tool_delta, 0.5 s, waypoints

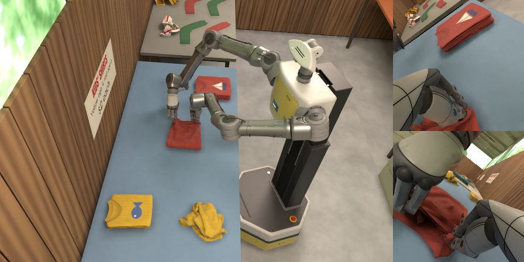R -68 1555 1496, -1 95 -31, -2 -31 -95, 0, tips 17 44 135, 26 55 136, 8 56 136, -11 51 132. L 69 1556 1486, 3 97 -23, 11 -23 -97, 0, tips 17 -43 135, 26 -57 136, 4 -53 134, -12 -52 131. Base. Camera 1590, 3 74 67, 100 -4 0

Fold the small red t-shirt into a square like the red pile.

R500498501500500500500t506543474i493474487m498485491r500501500 L500498501500500500501t506456475i493526486m501509495r500499501 B500500500
